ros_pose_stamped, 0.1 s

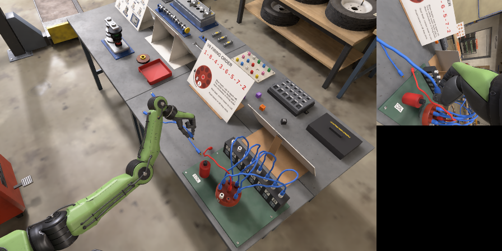R 211 -789 1072, -61 1 -79, 6 -100 -7, 4, tips 16 34 124, 16 59 126, 7 45 63, -11 43 56. Base. Camera -380 -409 2113, 50 -31 -81, -53 -85 0
pose: {position: {x: 0.2107, y: -0.7886, z: 1.0724}, orientation: {x: -0.945, y: -0.040, z: 0.324, w: 0.021}}
gripper: {position: 0.0036}
thumb: {thumb_x: 0.0165, thumb_y: 0.0336, thumb_z: 0.1242}
index: {index_x: 0.0155, index_y: 0.0593, index_z: 0.1256}
middle: {middle_x: 0.0069, middle_y: 0.0452, middle_z: 0.0628}
ring: {ring_x: -0.0107, ring_y: 0.0428, ring_z: 0.0558}
base: {forward: 0.0000, left: 0.0000, turn_left: 0.000}

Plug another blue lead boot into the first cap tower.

pose: {position: {x: 0.1758, y: -0.7976, z: 1.1216}, orientation: {x: -0.968, y: -0.049, z: 0.244, w: 0.026}}
gripper: {position: 0.0000}
thumb: {thumb_x: 0.0190, thumb_y: 0.0538, thumb_z: 0.1171}
index: {index_x: 0.0186, index_y: 0.0392, index_z: 0.1177}
middle: {middle_x: 0.0069, middle_y: 0.0445, middle_z: 0.0627}
ring: {ring_x: -0.0108, ring_y: 0.0429, ring_z: 0.0559}
